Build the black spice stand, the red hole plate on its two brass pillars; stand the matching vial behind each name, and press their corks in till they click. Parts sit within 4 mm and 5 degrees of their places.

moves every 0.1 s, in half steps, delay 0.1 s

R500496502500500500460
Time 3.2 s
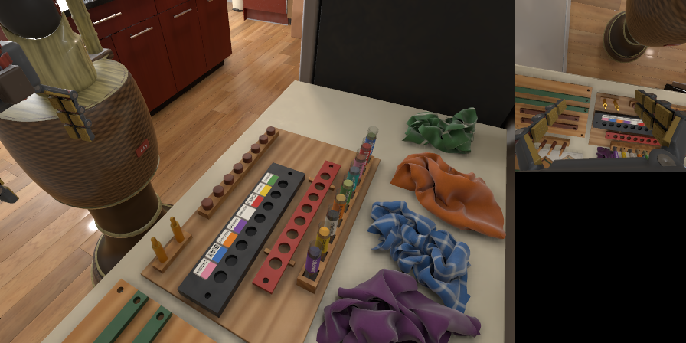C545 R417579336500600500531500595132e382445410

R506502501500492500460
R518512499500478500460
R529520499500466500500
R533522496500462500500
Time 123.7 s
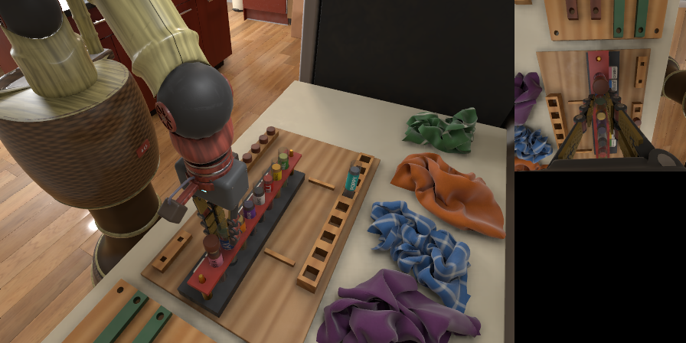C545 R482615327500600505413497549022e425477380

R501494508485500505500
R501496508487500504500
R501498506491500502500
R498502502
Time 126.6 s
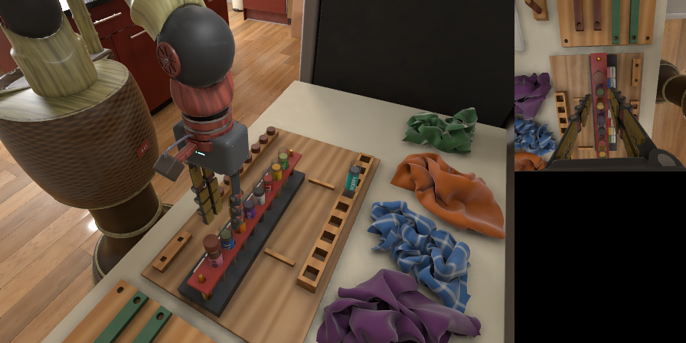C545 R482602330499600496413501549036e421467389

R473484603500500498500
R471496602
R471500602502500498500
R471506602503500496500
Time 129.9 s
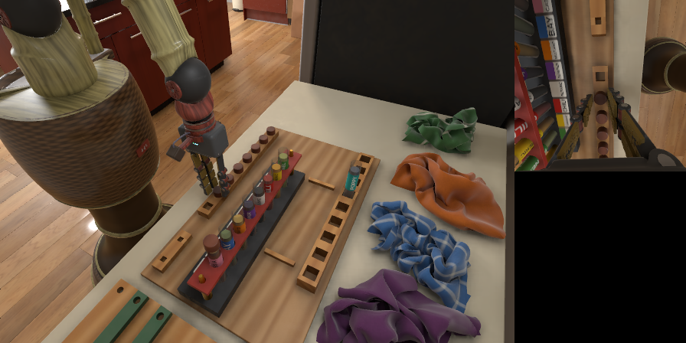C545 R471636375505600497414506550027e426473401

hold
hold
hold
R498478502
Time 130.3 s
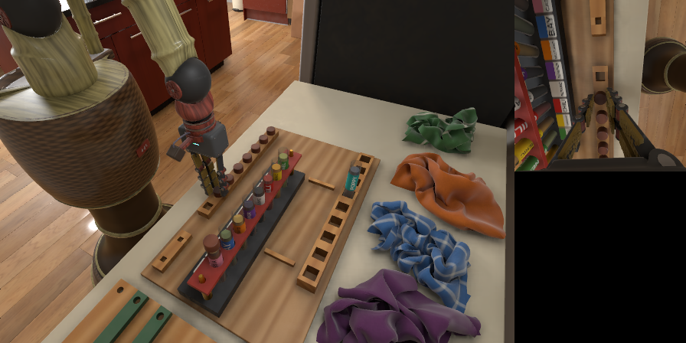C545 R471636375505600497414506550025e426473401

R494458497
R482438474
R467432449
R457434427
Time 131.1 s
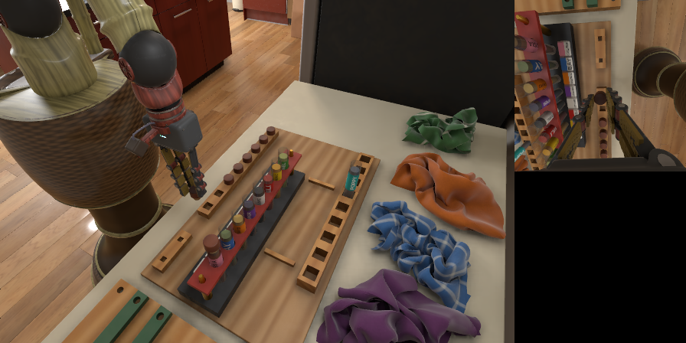C545 R461618358506600498414506550024e411462399

R465430428
R503426442
R548430452
R586450451
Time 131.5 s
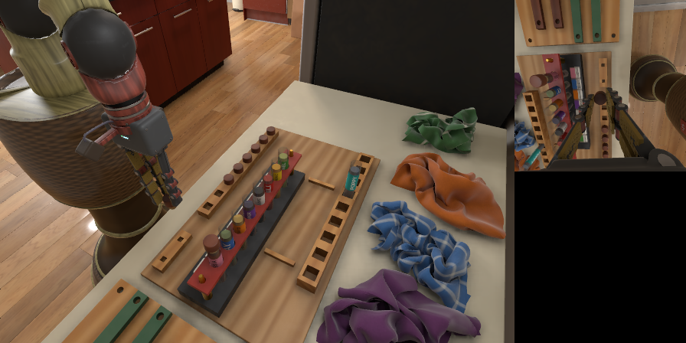C545 R455605343506600498414506550024e404458398

R602472446
R597494449
R582502454
R555510469
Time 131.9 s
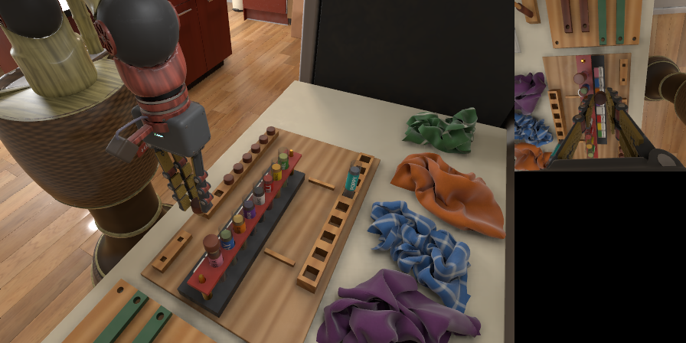C545 R473599332504600498413504550024e413462392

R532510483
R513506494
hold
hold
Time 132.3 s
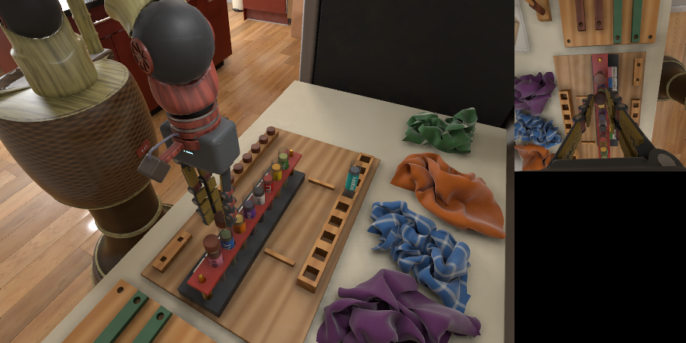C545 R481601328505600497413505550024e418467388

hold
hold
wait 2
R499496504
hold
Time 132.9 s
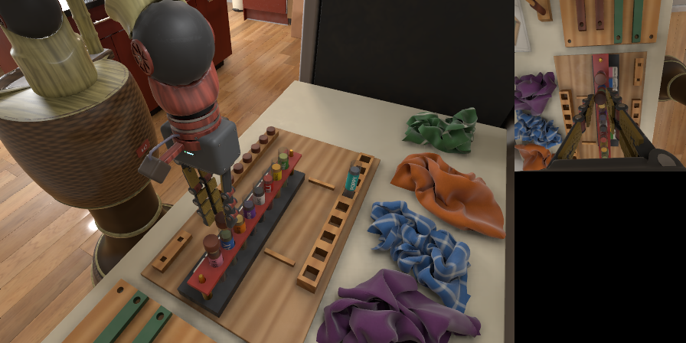C545 R482601327505600497414506550024e418467388

hold
R497496504
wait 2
R499498504
R499502504
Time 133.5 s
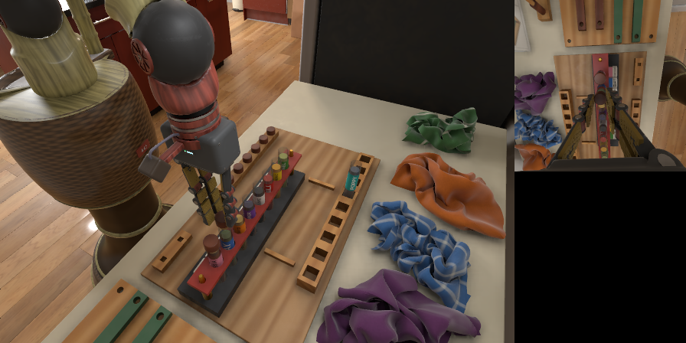C545 R481601328505600497414506550024e418467388

R499512504
R497522504
R497526504
R497524504
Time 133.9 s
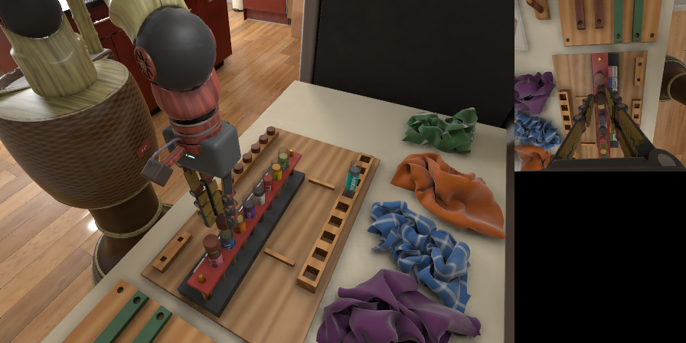C545 R481604328505600497414505550024e419468387

R495518505
R495520507500498500500
R495522507
hold
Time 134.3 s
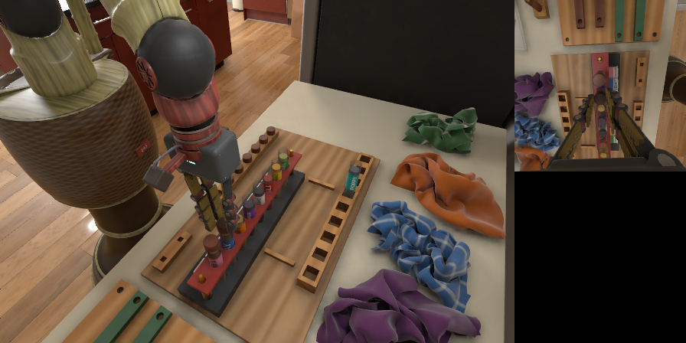C545 R481606328506600496413507550024e420469387

hold
hold
R497510504
R497500504502500500511
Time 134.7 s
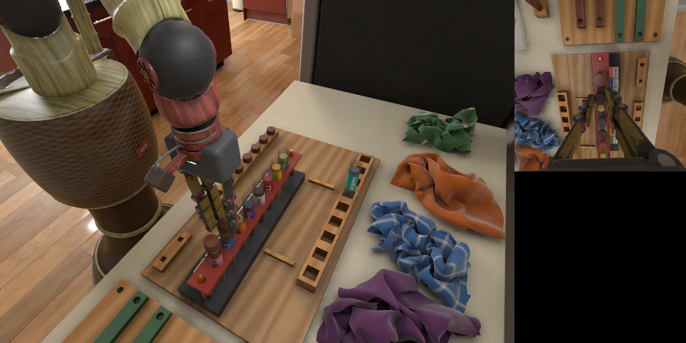C545 R482606328505600496413506549024e420469386

R498498502
hold
hold
hold
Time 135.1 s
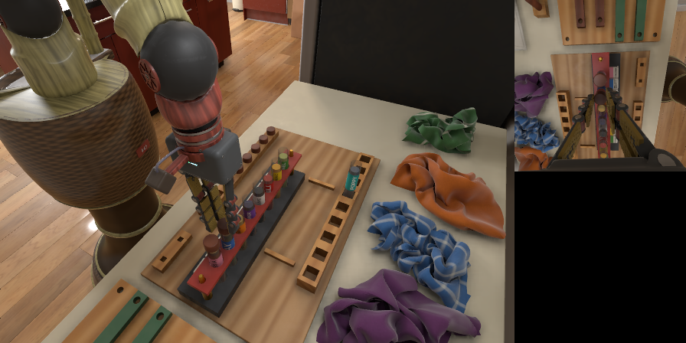C545 R482607328505600497413506549027e420469386

hold
hold
hold
R499482504
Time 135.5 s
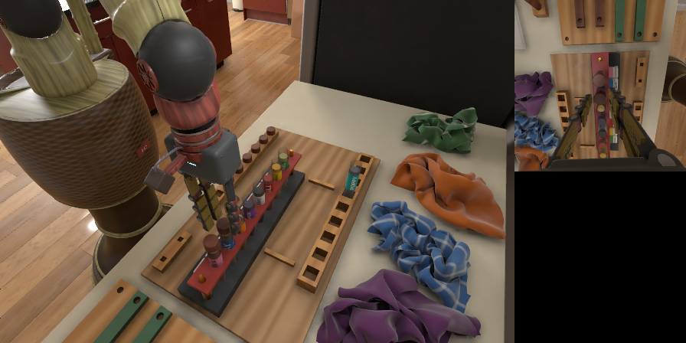C545 R481607328505600497413506549035e420469386

R498468510
R494458544
R488464585
R487474616
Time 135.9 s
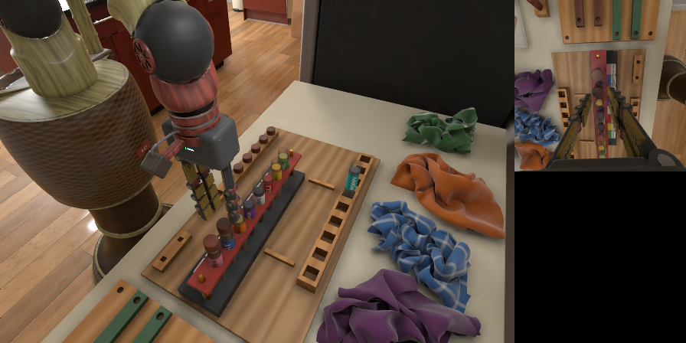C545 R481602330505600497413506549035e418466389

R485484623
R485494623
R483500623
R483506623502502500500
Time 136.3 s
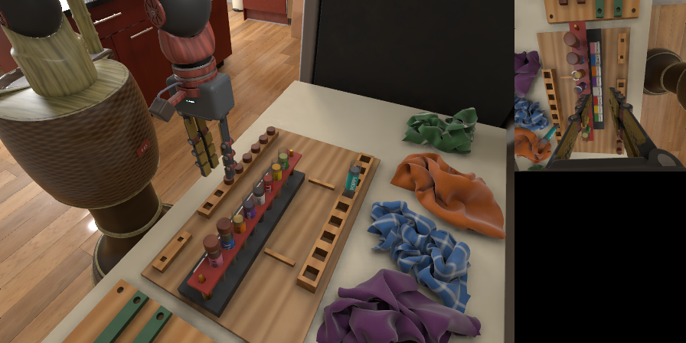C545 R478599357505600496413506549035e413458403

R486512621
R484528617
R487546603
R492576564e547528501
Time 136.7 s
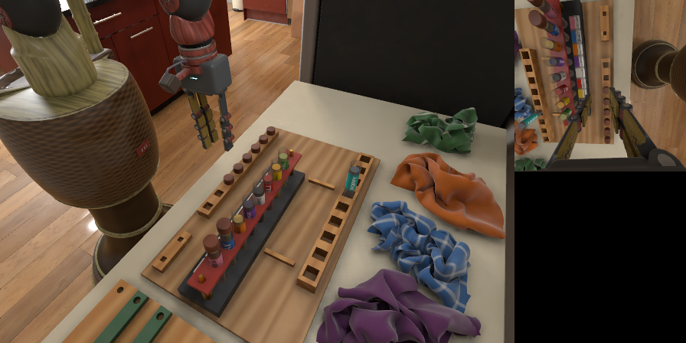C545 R475603380505600496414507550035e409455414

R500600522502500500500e572548475
R502608498e580558464
R503596494
R501568496
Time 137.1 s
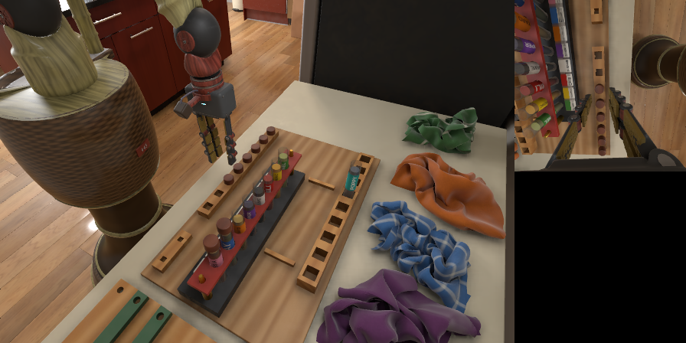C545 R476622386504600497414505550035e420462412

R498544500
R498520500
hold
hold
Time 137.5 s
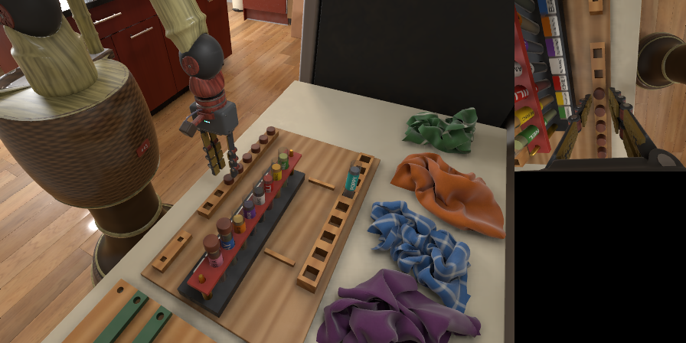C545 R476630386505600497414506550035e427469409

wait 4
R498498498
hold
hold
hold
R498508498
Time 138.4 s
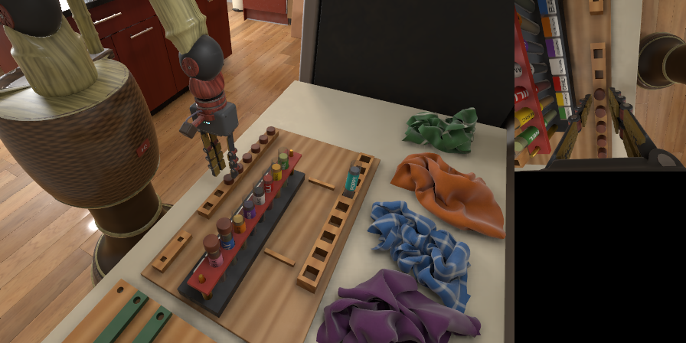C545 R476631385505600497414506550035e427469409

R501518496
R501522496
R501518496500500500480
R498510498
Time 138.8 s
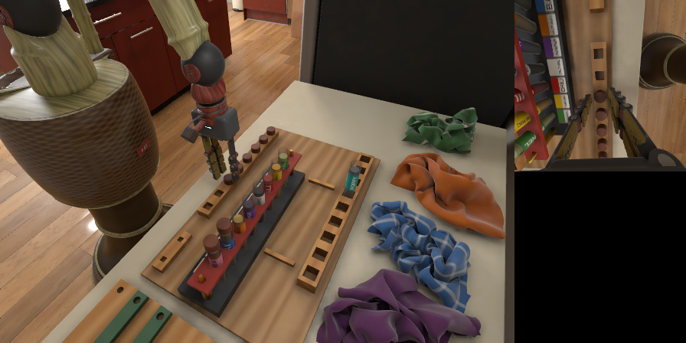C545 R476634385505600497414506550035e429471407

R498504500
R500498500498500498500
hold
hold
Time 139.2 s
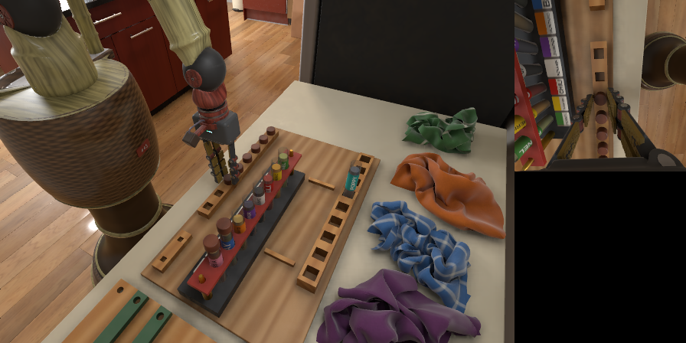C545 R476636385505600497414506550026e430473407

hold
hold
R498496500
hold
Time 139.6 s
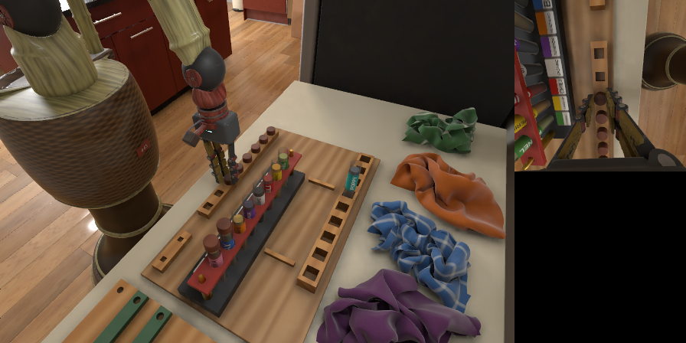C545 R476636385505600496414506550025e430472407

hold
R496478499
R494458497
R482438474
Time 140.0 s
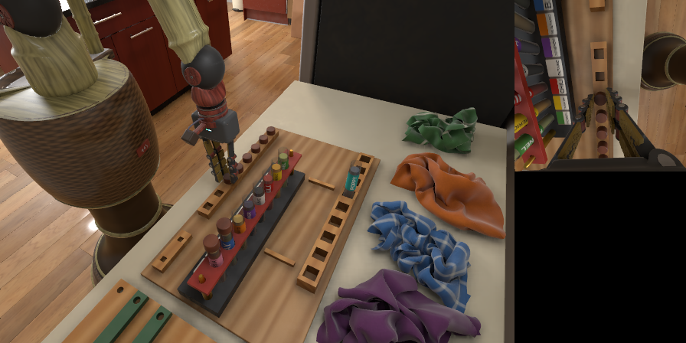C545 R476634384505600496414506550024e429472407

R465434447
R453436422
R447442413
R446448409
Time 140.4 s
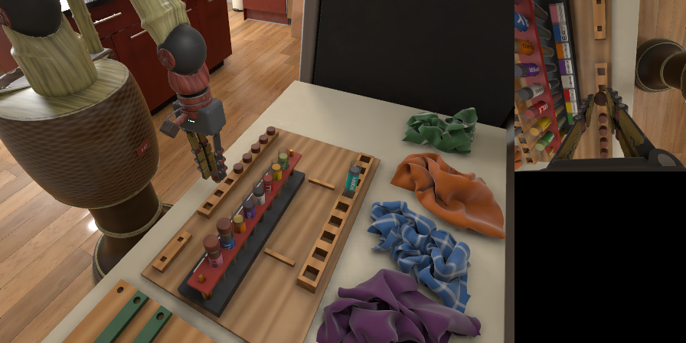C545 R470621374506600497414507550024e419464406

R447448411
R453438416
R461430426
R501426439
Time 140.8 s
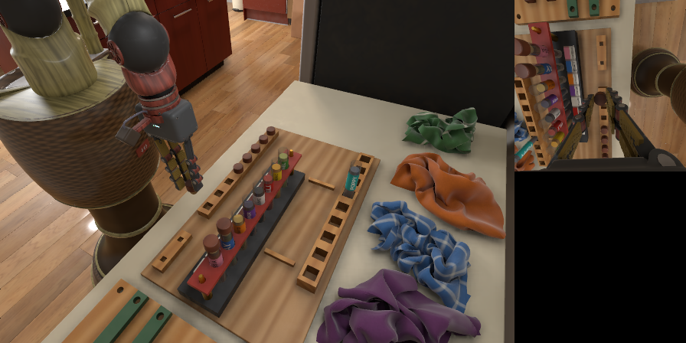C545 R460610356506600497414507550024e409459402

R548430450500498502500
R586450451
R601474448
R595496448
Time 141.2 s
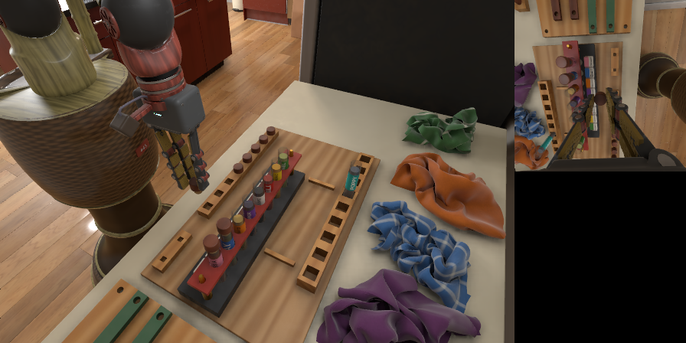C545 R470599345505600497413506549024e408457400

R582504454
R555508467
R532510482
R511508494
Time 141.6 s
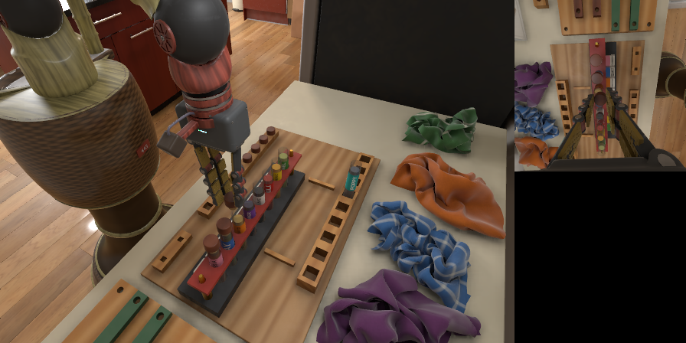C545 R485601337504600498413505549024e419464393

R502502500498500500500
hold
hold
hold
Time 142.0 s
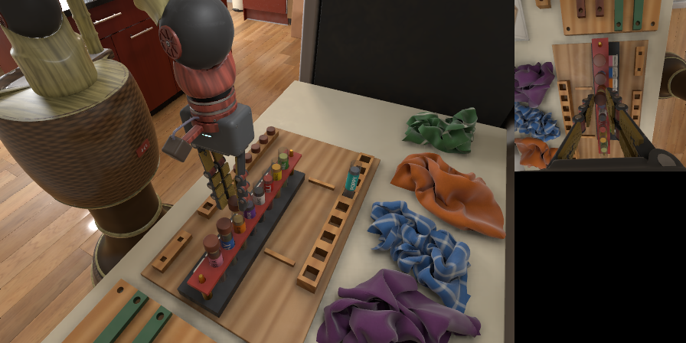C545 R486602336505600497413506549024e420466392

hold
hold
R499494504
R499494506
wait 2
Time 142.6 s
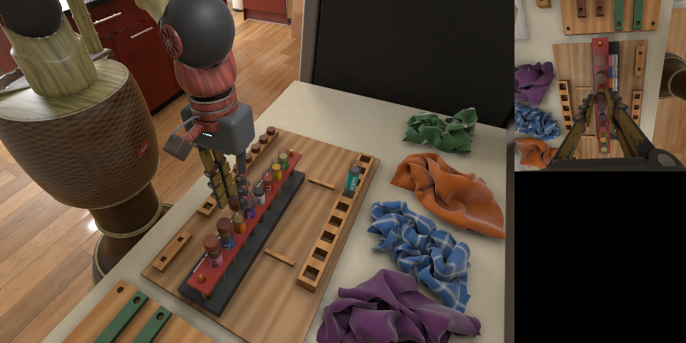C545 R486601336505600497413506549024e421465392

hold
R498500502
R498502502
R498514502
R498522502
R495528503
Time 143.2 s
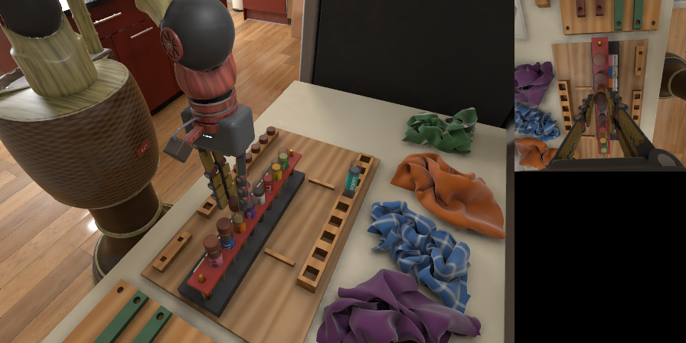C545 R486603336505600497413506549024e421466392

R497524504
R497518504
R495520507
R495522505
